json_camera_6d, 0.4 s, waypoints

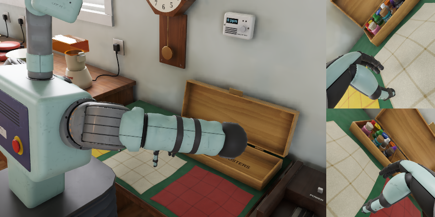R 1 181 1111, -1 89 45, 66 -33 67, 73, tips 13 -3 105, 18 81 105, 3 83 105. L -153 154 1250, 0 90 45, -66 33 -67, 47, tips 12 -10 104, 18 -69 105, 4 -69 105. Base. Camera 733, 0 -89 -45
{"right": {"position": [0.001, 0.181, 1.111], "rotation": [-0.749, -0.301, 0.591, 0.663, -0.333, 0.670], "gripper": 0.073, "thumb": [0.013, -0.003, 0.105], "index": [0.018, 0.081, 0.105], "middle": [0.003, 0.083, 0.105]}, "left": {"position": [-0.153, 0.154, 1.250], "rotation": [0.752, 0.294, -0.590, -0.659, 0.334, -0.674], "gripper": 0.047, "thumb": [0.012, -0.010, 0.104], "index": [0.018, -0.069, 0.105], "middle": [0.004, -0.069, 0.105]}, "base": [0.000, 0.000, 0.000]}

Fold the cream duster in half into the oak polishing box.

{"right": {"position": [-0.002, 0.205, 1.126], "rotation": [-0.754, -0.298, 0.585, 0.656, -0.336, 0.676], "gripper": 0.050, "thumb": [0.013, 0.007, 0.105], "index": [0.018, 0.070, 0.105], "middle": [0.003, 0.074, 0.105]}, "left": {"position": [-0.153, 0.163, 1.255], "rotation": [0.752, 0.295, -0.589, -0.659, 0.334, -0.674], "gripper": 0.047, "thumb": [0.012, -0.010, 0.104], "index": [0.018, -0.068, 0.105], "middle": [0.004, -0.069, 0.105]}, "base": [0.000, 0.000, 0.000]}
